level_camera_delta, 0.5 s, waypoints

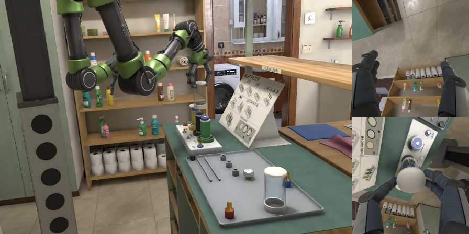R 94 218 1343, -3 100 -3, -81 -4 -59, 50, tips 0 -33 145, 12 34 147, -12 33 147. L -299 295 1684, 10 98 17, -98 7 19, 126, tips 0 75 145, 12 -74 147, -12 -74 147. Base. Camera 1345, -1 26 97, 100 5 0

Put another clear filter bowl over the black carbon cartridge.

R498506513501496500485t500516497i500488497m500488497 L500500500 B500500500
